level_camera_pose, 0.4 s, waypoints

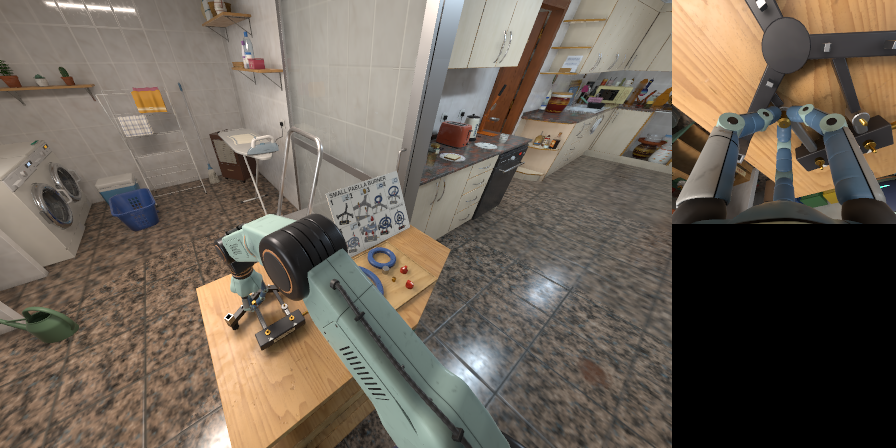R -273 654 445, 0 100 -1, 89 -1 -45, 9, tips 0 -13 146, 11 6 146, -11 7 146. Base. Camera 713, 0 59 81, 100 0 0
R432664361500600499589499455009t500500500i500500500m500500500 B500500500

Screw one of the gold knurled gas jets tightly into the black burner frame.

R432664361501600499599499513018t500495500i503501500m496502500
